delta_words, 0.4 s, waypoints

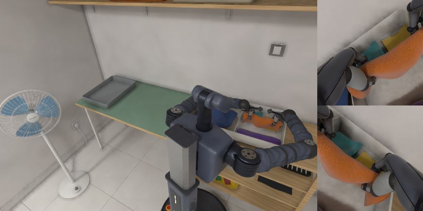R 731 1040 1072, -11 99 13, 41 -7 91, 12, tips 19 27 126, 21 55 127, 4 53 126, -13 48 122, -27 49 109. L 602 1041 1148, 16 99 -4, -60 7 -79, 11, tips 13 -33 124, 22 -58 125, 4 -59 125, -12 -54 122, -27 -55 109. Base. Camera 1880, -6 60 80, 100 9 0

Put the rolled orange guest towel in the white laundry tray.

R down 11 tipaway 0 close 12t496509499i500496499m500498498r500500499l500500500 L down 11 away 1 tipaway 0 close 10t502494498i500504499m500502499r500501500l500500500 B500500500
